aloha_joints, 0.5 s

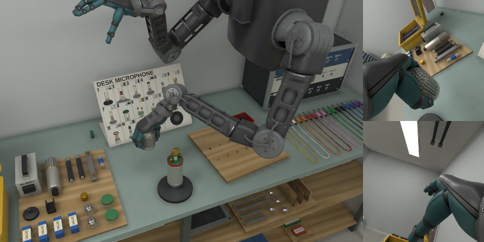R joints 36 15 -29 128 -6 -67 44, 583 -62 629, 76 31 -57, 61 -7 79, 96, tips 15 -12 123, 21 106 124, 4 106 125, -13 107 122. L joints 15 12 -50 106 -10 -82 52, 461 5 190, 1 0 -100, -100 0 -1, 51, tips 15 -15 124, 22 -81 125, 3 -80 125, -12 -74 122. Torso joints 601. Base. Camera 734 885 1009, -33 -71 -62, -91 41 2
[0.258, 0.213, -0.871, 1.849, -0.174, -1.433, 0.900, 0.53, 0.015, -0.015, 0.124, 0.022, -0.081, 0.125, 0.003, -0.080, 0.125, -0.012, -0.074, 0.122, 0.630, 0.260, -0.507, 2.225, -0.100, -1.171, 0.769, 1.00, 0.015, -0.012, 0.123, 0.021, 0.106, 0.124, 0.004, 0.106, 0.125, -0.013, 0.107, 0.122, 0.601, 0.000, 0.000, 0.000]

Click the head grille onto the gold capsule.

[0.186, 0.407, -0.745, 2.264, -0.047, -1.659, 0.823, 0.37, 0.018, -0.051, 0.113, 0.020, -0.058, 0.121, 0.004, -0.066, 0.122, -0.012, -0.073, 0.122, 0.629, 0.260, -0.508, 2.226, -0.102, -1.172, 0.769, 1.00, 0.015, -0.012, 0.123, 0.021, 0.106, 0.124, 0.004, 0.106, 0.125, -0.013, 0.107, 0.122, 0.601, 0.000, 0.000, 0.000]
